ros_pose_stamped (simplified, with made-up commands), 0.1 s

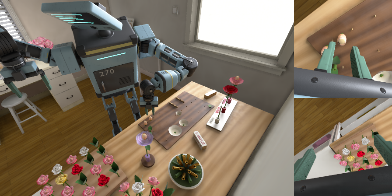R 320 -383 431, 0 0 -100, 0 100 0, 110. L 349 133 82, 0 0 -100, 42 91 0, 30. Base. Camera 1011 -84 780, -74 23 -63, 37 93 -9
right_pose: {position: {x: 0.3203, y: -0.3831, z: 0.4312}, orientation: {x: 0.000, y: -1.000, z: 0.000, w: 0.001}}
right_gripper: {position: 0.1100}
left_pose: {position: {x: 0.3492, y: 0.1335, z: 0.0824}, orientation: {x: 0.213, y: 0.977, z: 0.002, w: 0.002}}
left_gripper: {position: 0.0297}
base: {forward: 0.0000, left: 0.0000, turn_left: 0.000}

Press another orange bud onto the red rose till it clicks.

right_pose: {position: {x: 0.3198, y: -0.3823, z: 0.4317}, orientation: {x: 0.000, y: -1.000, z: 0.000, w: 0.001}}
left_pose: {position: {x: 0.3486, y: 0.1319, z: 0.0751}, orientation: {x: 0.213, y: 0.977, z: 0.001, w: 0.003}}
base: {forward: -0.0001, left: -0.0001, turn_left: 0.000}
